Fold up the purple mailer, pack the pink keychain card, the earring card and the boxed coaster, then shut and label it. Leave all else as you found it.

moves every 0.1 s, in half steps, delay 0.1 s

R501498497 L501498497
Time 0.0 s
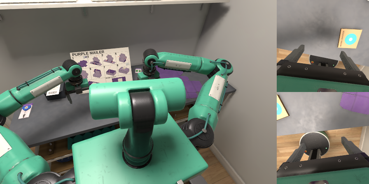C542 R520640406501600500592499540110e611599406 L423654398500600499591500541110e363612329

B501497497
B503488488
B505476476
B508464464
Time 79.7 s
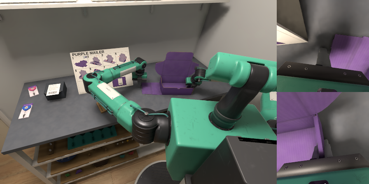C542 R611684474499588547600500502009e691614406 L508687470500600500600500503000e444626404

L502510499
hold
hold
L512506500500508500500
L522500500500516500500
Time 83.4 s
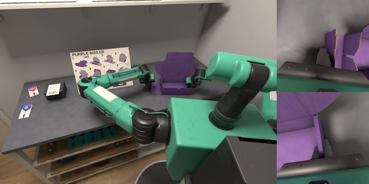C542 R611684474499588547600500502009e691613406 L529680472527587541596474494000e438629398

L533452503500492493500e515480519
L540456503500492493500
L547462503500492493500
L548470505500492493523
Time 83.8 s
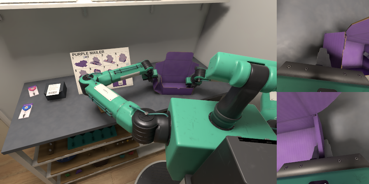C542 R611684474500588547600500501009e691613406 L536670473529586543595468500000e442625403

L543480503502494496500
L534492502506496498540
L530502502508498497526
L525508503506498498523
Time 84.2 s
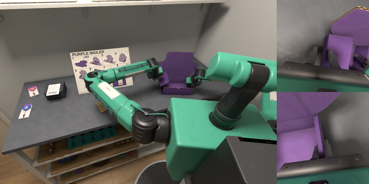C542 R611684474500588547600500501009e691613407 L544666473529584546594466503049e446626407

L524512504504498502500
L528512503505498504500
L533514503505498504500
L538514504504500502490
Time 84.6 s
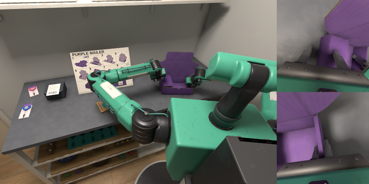C542 R611684474500588547600500501009e691613407 L550668474528582550594466503067e451627411

L538512504501500497500e525504520
L533508503500500493500
L520504501
L507502500501500497500
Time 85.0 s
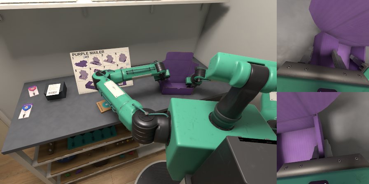C542 R611684474500588547600500501009e691614406 L557670474530581551593464503057e455628413

hold
hold
hold
L504508502499500506495
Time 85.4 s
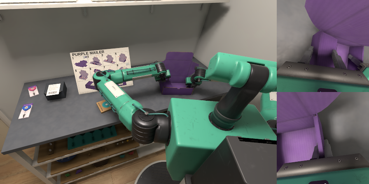C542 R611684474499588547600500502009e691614406 L557670474531580551593463503057e454629413

L505516504499500513490
L502522503500500522500
L506528501498500527490
L499530503498500530491
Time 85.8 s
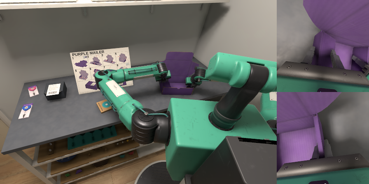C542 R611684474500588547600500501009e691614406 L556673475520584551597474504041e460627417

L501534502498502527490
L493532500499500524500
L492526498499500520490
L488522500500500514500
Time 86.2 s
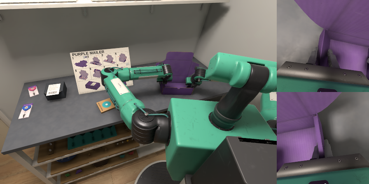C542 R612684474500588547600500501009e691614406 L555678475503586551600494504025e466626420

L490522499498500508490
L487522499498500504487e503500501
L493518500498500501492
L494518499498500501494
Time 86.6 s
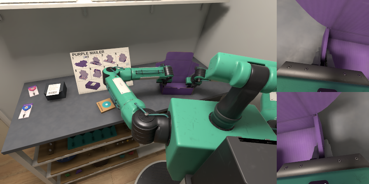C542 R612684474500588547600500501009e691614407 L553680475498586550600500504011e466626421

L496518500498500501495
L497520499
L497522499
L497530499
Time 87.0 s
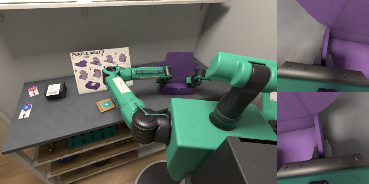C542 R612684474500588547600500501009e691614407 L553681475498586551600500503008e466625421

L497538499
L497546499
L497554499
L497562499497500499509
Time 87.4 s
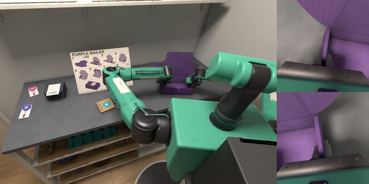C542 R612684474500588547600500501009e691614407 L553681475498586551600500503009e466626421

L497564499
L496556500
hold
hold
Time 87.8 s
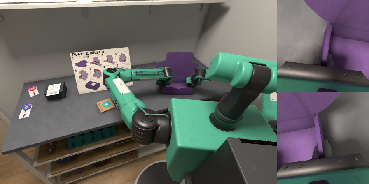C542 R612684474500588547600500501009e691614407 L553685474498588547600500503010e466628421

hold
hold
hold
R497506502 L495518508
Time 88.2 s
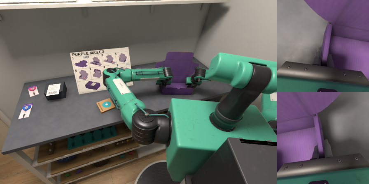C542 R612684474500588547600500501009e691614407 L553685474498588547600500503010e466628421

R498498501508500502521 L495498508510500501520
R498496501 L495494508
L498496504507500500500
R500500500 L498500501
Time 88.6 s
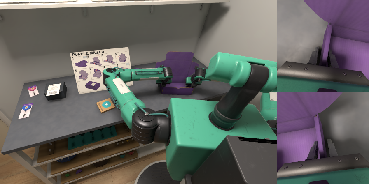C542 R611683475499587549600500501030e691613406 L552684475498588548600500504030e466627420

R501494497502500499500 L499494498
R501456487496500500500 L498460489497500499500e501474502
R502414477488500500500 L499420479490500499500e496454500
R506394465478498500500e503466493 L498400468481500500500e497448499
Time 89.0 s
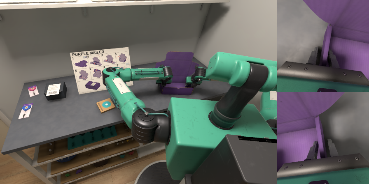C542 R611677474499588547600501501030e692608405 L552678474498588547600500504030e465622420

R510402453468500499500e502444489 L494408457474500500500e499456498
R518428432467502500500e511444481 L488424444470502498500e491464494
R524446411471502500500 L478440426470502498500
R529468393477504501500 L472462409474504500500
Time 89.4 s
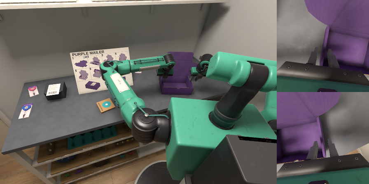C542 R613660464499595530600501500030e694600402 L551662466499595532600500503030e464615419

R532482387481506500500 L468480399479506501500
R535490385483506499500 L467488393482506502500
R534490386483504499500e544494457 L465488394482506502500e460494471
R532490384481504500500e543492456 L465490394481506500500e460492467
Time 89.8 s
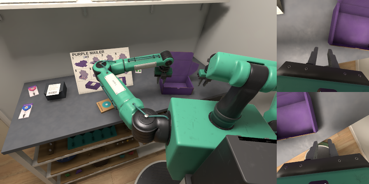C542 R621655438500599515600501497030e706597391 L543655443500599516600500498030e453613413

R532488384481506500500e542496454 L465490394481506500500
R531488385481506500500e542502454 L465488394482508502500
R531490392483506499500e536500456 L468488402484506501500
R519494430 L481494436488504500500
